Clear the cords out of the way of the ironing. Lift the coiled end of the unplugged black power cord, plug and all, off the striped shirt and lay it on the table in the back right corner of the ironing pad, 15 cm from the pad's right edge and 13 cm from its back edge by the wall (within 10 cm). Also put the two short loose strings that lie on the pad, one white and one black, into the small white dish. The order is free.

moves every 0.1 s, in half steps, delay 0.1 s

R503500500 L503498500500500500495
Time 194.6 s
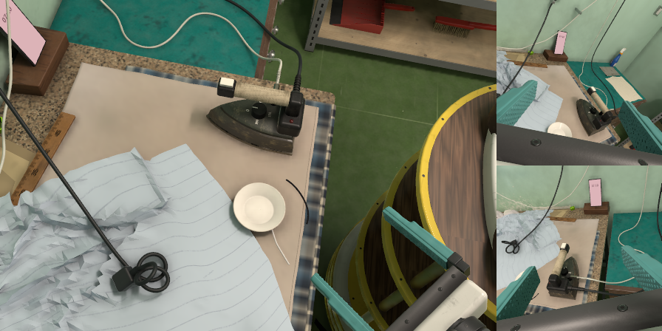C563 R577658445417553483481501598110e677583390 L545656303444535575572476565110e641584298

L502516506498502501500
L502542513497504502487
L501568522495506503500
L500588527492508503479
L501598529492508503500
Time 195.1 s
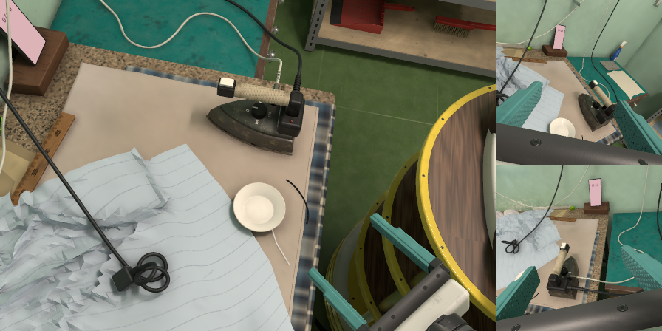C563 R578658445417553483481502598110e677583390 L544670307447537576575480562089e634586294

L501600529492508503491
L501602529491510504500
L499600530491510504492
L500600532492510506500
R503498500 L502600530493508505492
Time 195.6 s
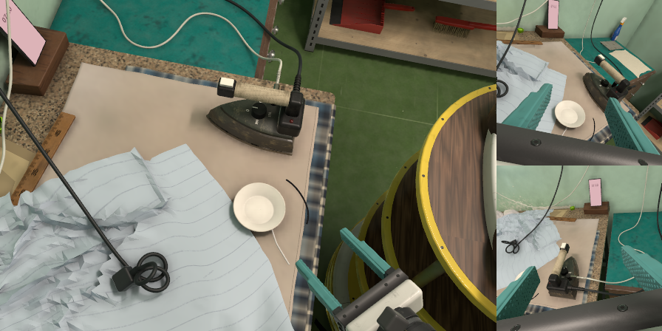C563 R578658445417553483481502598110e677583390 L544698316452540578582488556072e615595284

L501600529492508503500
L501600529491508504492
L499600530491510504500
L500600532491510504492
L501600529492510506500
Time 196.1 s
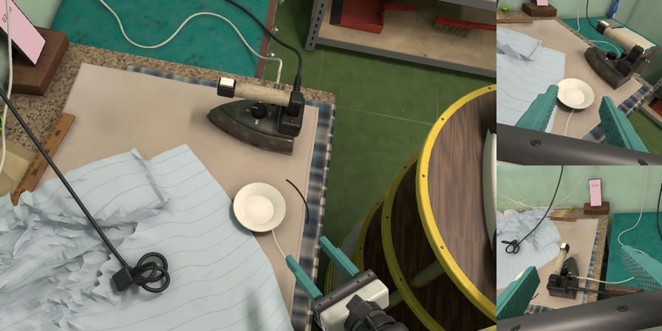C563 R578658445417553483481501598110e677583390 L543727324458544579587495549049e594612275

L501598529493508505496
L500584524492506503500
L501564519494506502500
L501538512497504502500
hold
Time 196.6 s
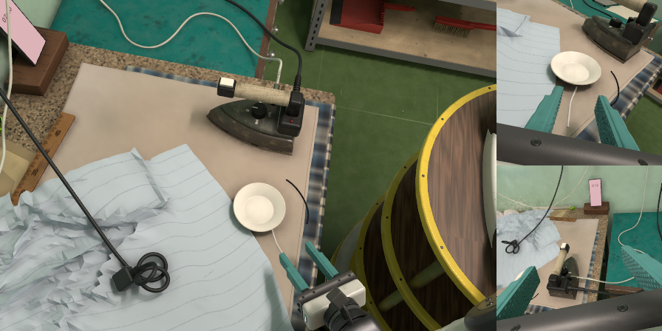C563 R577658445417553483481501598110e677583390 L543747330462546580590500543045e580628271

L503500500
hold
hold
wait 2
L503496500
hold
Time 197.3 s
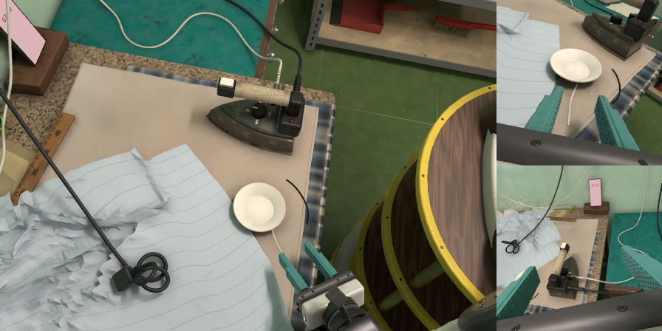C563 R578658445417553483481501598110e677583390 L543747330461547580590500544045e580628271

hold
L500502503500500500490
L491514516
L482528530500500500478
L475540537
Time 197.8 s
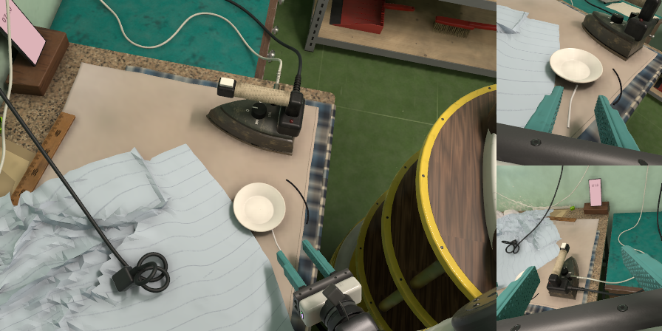C563 R578658445417553483481501598110e677583390 L541750333462547580590500543045e577631272

L473548538500500500477
L483542524
L494530512
L500516503
hold
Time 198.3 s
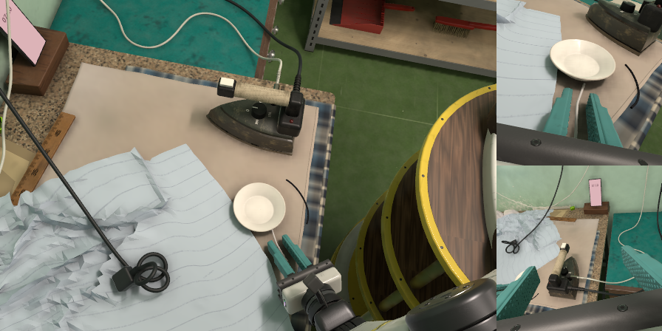C563 R578658445417553483481501598110e677583390 L536759339462546580590500543021e571641273

hold
R500500500
hold
L501506502
L501504502497500500479
hold
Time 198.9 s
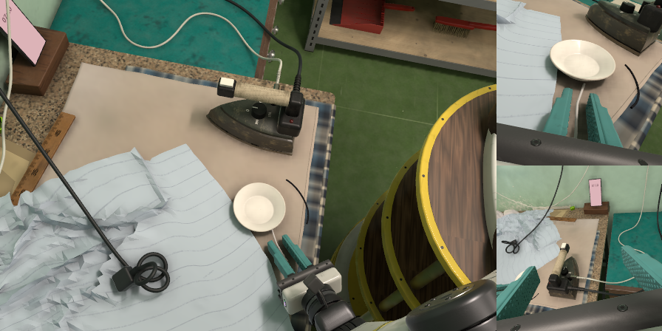C563 R577658445417553483481501598110e677583390 L536759339462546580590500543021e571641273

hold
hold
hold
L500504500500498500500
hold
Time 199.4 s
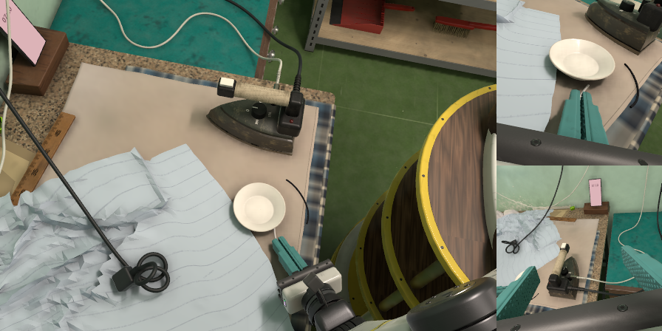C563 R577658445417553483481501598110e677583390 L537759339462547580590500543002e571641274

hold
L506488488
L513468476
L510442483
L503426500500498500500
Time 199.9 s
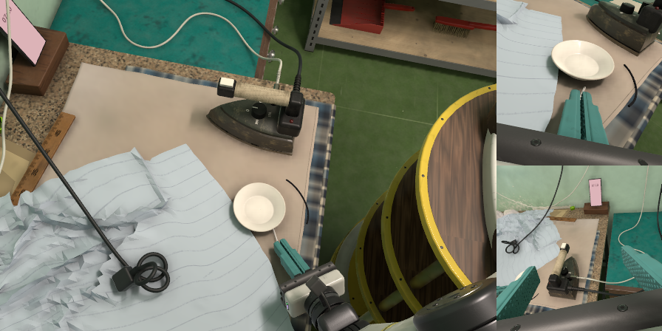C563 R577658445417554483481501598110e677583390 L538755335461547579590500544002e575634273

L491434529497494500500
L480450551496490498500
L476472553496488498500
L479488544497488500500
L490494524
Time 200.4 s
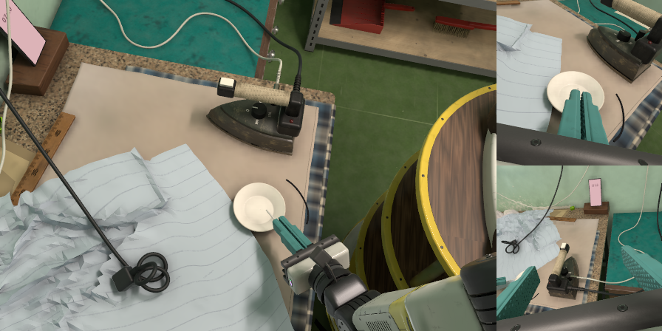C563 R577658445417553483481502598110e677583390 L533742345456550575586500551002e578622282

L499496508
hold
hold
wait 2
L491502519
L480508538
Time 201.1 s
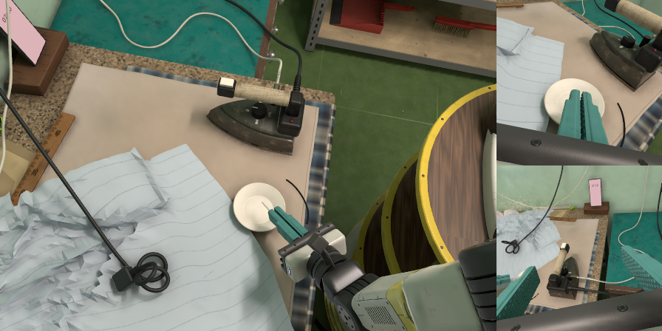C563 R577658445417553483481501598110e677583390 L532741347455550574585500552002e578622284

L475518544
L479526539
L488536525
L497542510
L500540500
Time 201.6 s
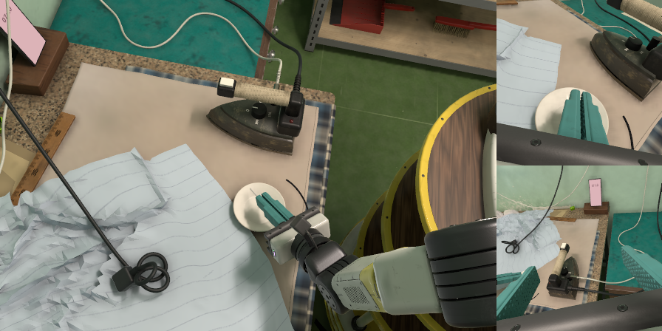C563 R577658445417553483481502598110e677583390 L527749357455550574585500552002e570631288

L503534500499500498522
L503520500
hold
hold
hold
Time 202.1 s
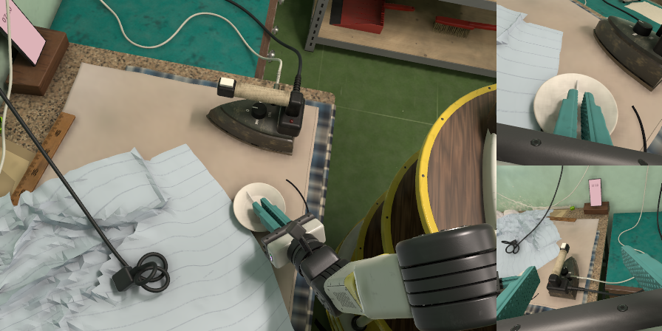C563 R577658445417553483481502598110e677583390 L527755357455550574585500552025e567635288

hold
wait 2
L505480494
L512458486501500502506
L528446480501502502500
L545448483501504502512
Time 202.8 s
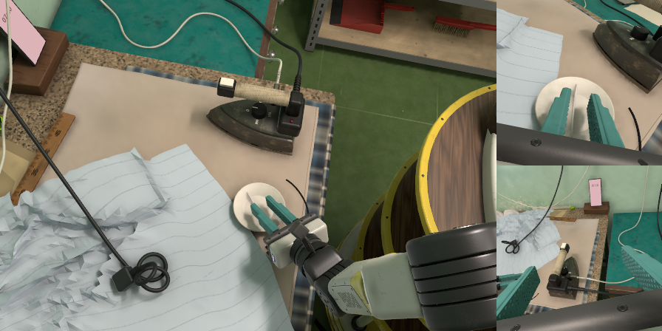C563 R577658445417553483481502598110e677583390 L529749355455550574585500552024e572628287

L567472495503508500500
L582498506503510500517e508502480
L588510511503512500500
L584514512503512500503
L567512509503510500500
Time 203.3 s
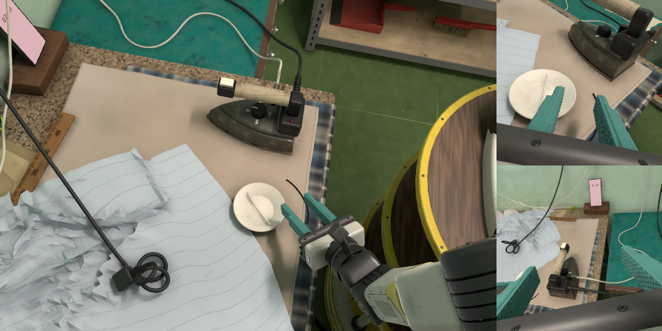C563 R577658445417553483481502598110e677583390 L548746355461548578589500545045e574628282

L547508508503506500500
L525504504501504502500
hold
L503500500
hold
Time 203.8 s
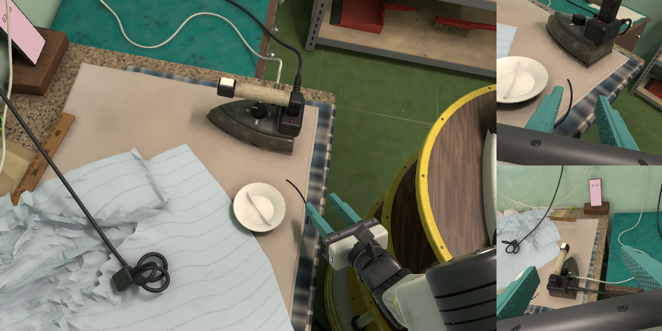C563 R577658445417553483481502598110e677583390 L557747356464547580591500541044e573630281

L500500503500500500490
L493512515
L483528529500500500478
L476540536
L475544537500500500495
L486540525
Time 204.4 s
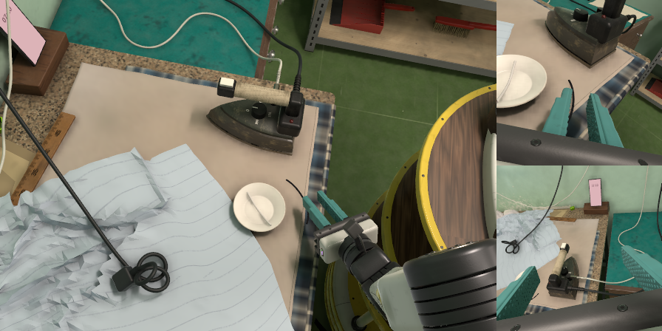C563 R577658445417553483481501598110e677583390 L552754363464547581591500541021e566640286

L495530511
L501514502
L502504499
hold
L500504500499500498479
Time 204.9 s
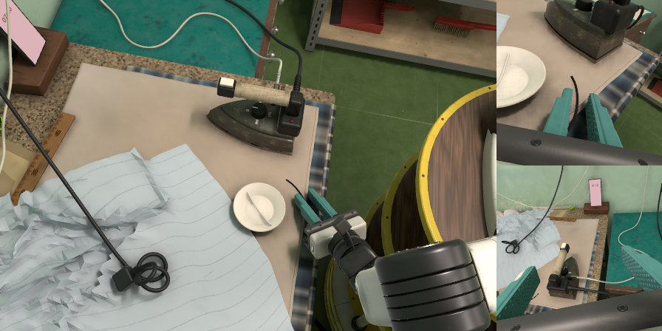C563 R577658445417553483481502598110e677583390 L551759365464547581591500541021e563644286

hold
hold
hold
hold
hold
hold
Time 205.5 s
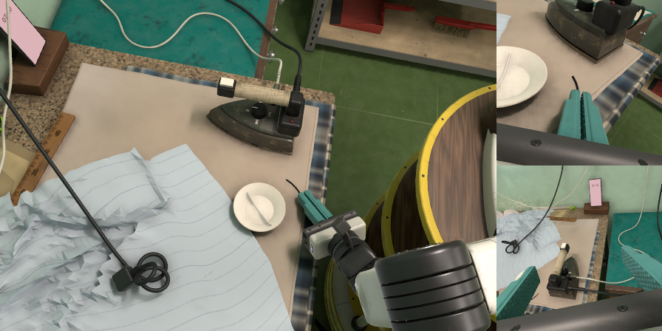C563 R577658445417553483481502598110e677583390 L551759365464546581591500541002e564644286

hold
L502484499
L498462497
L490440490500498500500
L483432483
L468442469498494501500
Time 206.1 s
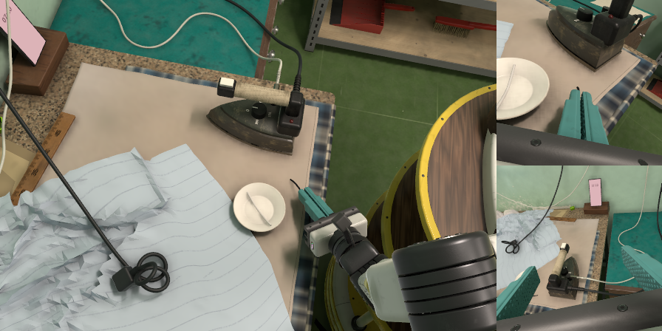C563 R577658445417553483481502598110e677583390 L549750363463547580591499542002e570631286

L455456456497492500500
L446472447497490500500
L444486444497488500500
L455494456499490498500
L469496470499492498500
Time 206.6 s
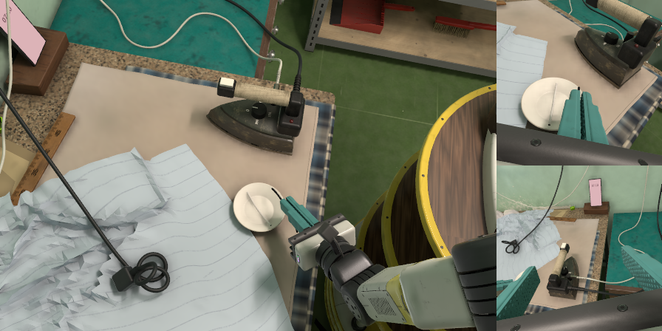C563 R577658445417553483481502598110e677583390 L536742350457549576587500550002e578622283

L486498483
L495498493
hold
hold
hold
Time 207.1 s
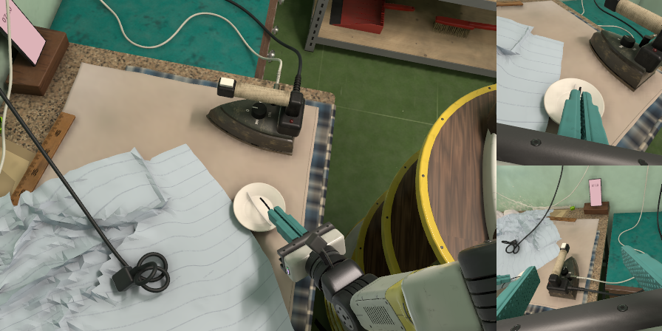C563 R577658445417553483481502598110e677583390 L532741347455550574586499552002e578622283

L491502521
L478508542498500501500
L476520546
L480532538
L488538521
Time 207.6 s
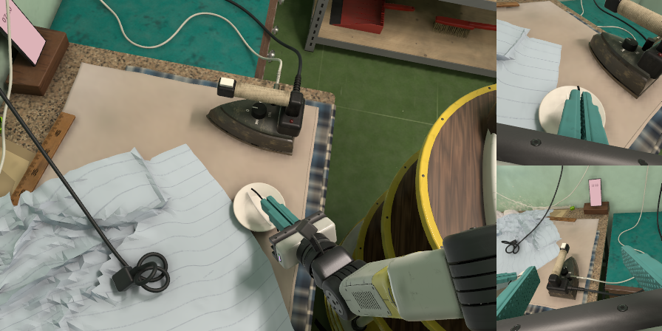C563 R577658445417553483481501598110e677583390 L528745355455550574586500552002e572627288

L497538507501500502522
L503522500
hold
hold
hold
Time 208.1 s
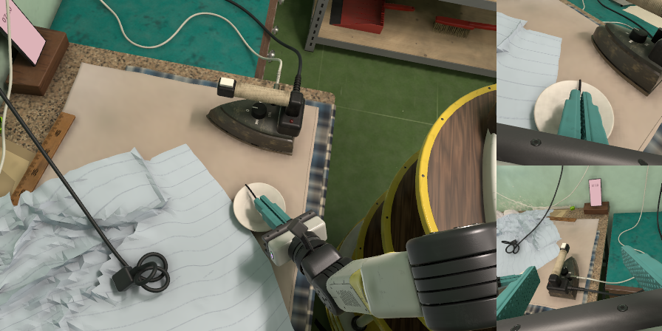C563 R577658445417553483481502598110e677583390 L527751357455550574586500552019e569632288

hold
hold
hold
L504476492
L507450483500500500510
L503436469499496498500
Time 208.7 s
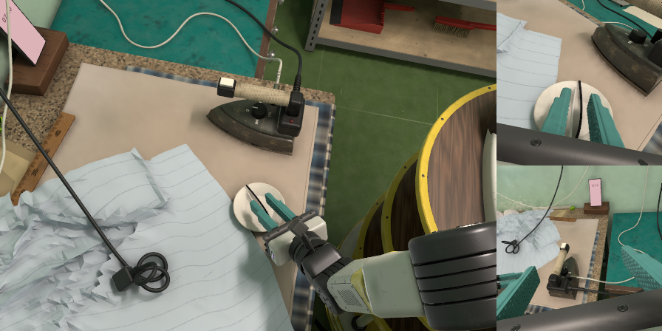C563 R577658445417553483481502598110e677583390 L527748356455550574586500552024e572627287

L487436458497490500527
L461456444497480500500e540460487
L437476434498472497540
L425488428498468497540
L422492427496468498540
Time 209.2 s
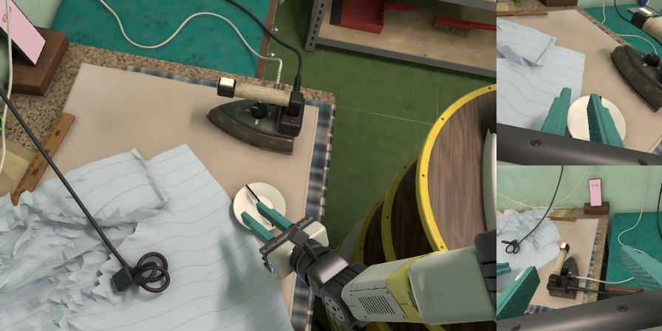C563 R577658445417553483481502598110e677583390 L517736341444552564576500565029e581617285

L421494429496468498540
L422494430496466498540
L423494429498466497500
L427492431498468497509
L444494444498474497500
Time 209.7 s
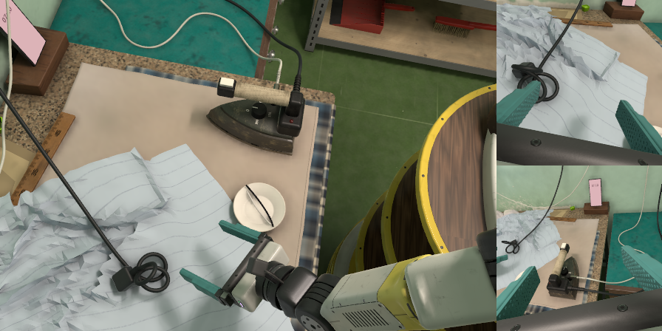C563 R577658445417553483481501598110e677583390 L495735321429556544552500585110e581617286

L462496463496482498500
L481496479497490500500
hold
hold
hold
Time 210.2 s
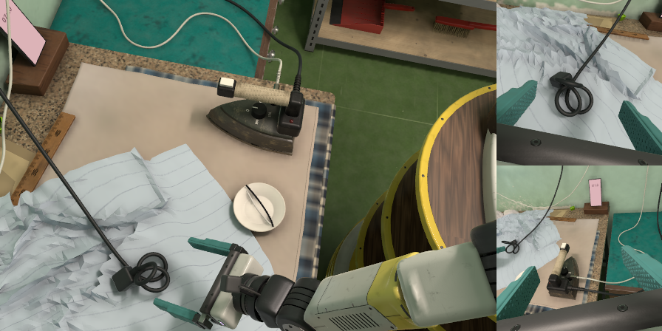C563 R577658445417553483481501598110e677583390 L488734314426557535542500591110e580617287

hold
L486520508
L470544516
L461560520
L458562520501500502492
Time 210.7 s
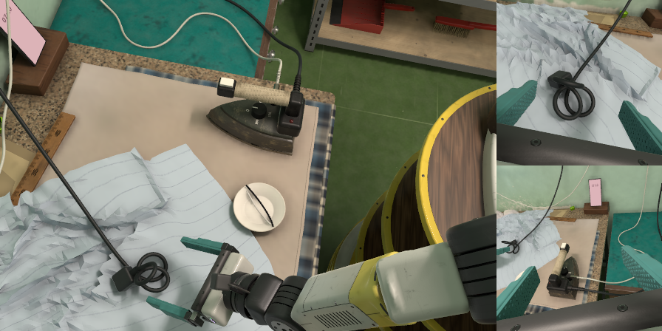C563 R577658445417553483481501598110e677583390 L482743317426558535542500591110e573625289

L464558518
L473552514
L479544512
L482536510500498500492
L491520504
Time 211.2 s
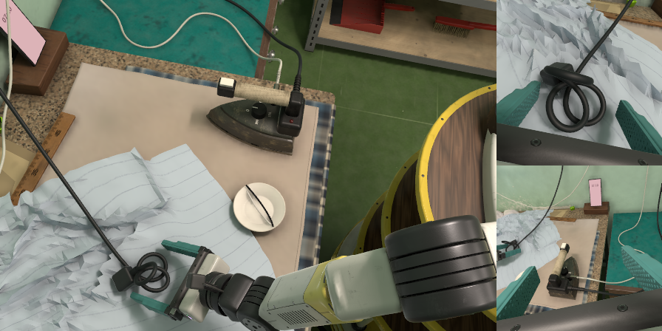C563 R577658445417553483481501598110e677583390 L474757321426557535542500591094e564639292

L498504501500500500492
hold
L503498500500500500492
hold
L503498500500500500492
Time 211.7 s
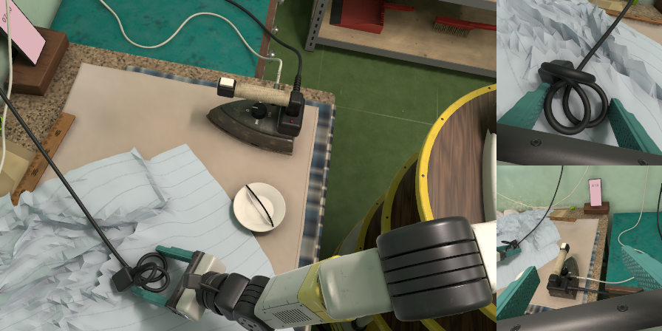C563 R577658445417553483481502598110e677583390 L473758321426557535542500591078e563640292

hold
L502498499500500500492
hold
L500498500498500501492
hold
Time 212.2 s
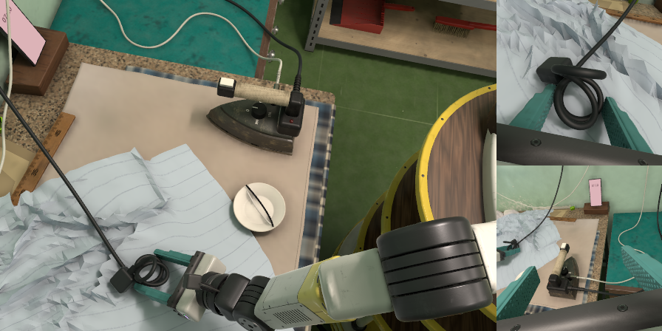C563 R577658445417553483481501598110e677583390 L473758321426557535542500591057e563640292

L503498500500500500492
L503498500
L503498500500500500492
hold
L501488502500500500492
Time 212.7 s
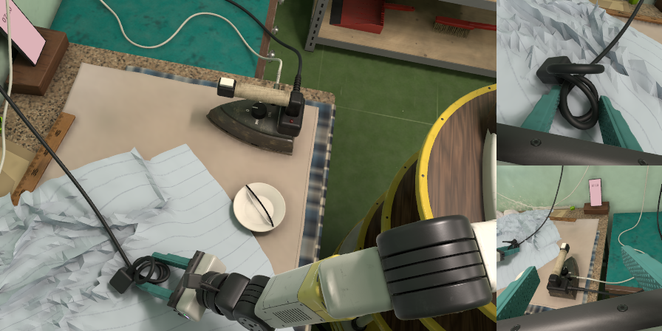C563 R577658445417553483481502598110e677583390 L473758321426557534542500591049e563640292

L499464508e512478496
L497440517
L497426527
L494426543500502500492
L485440566
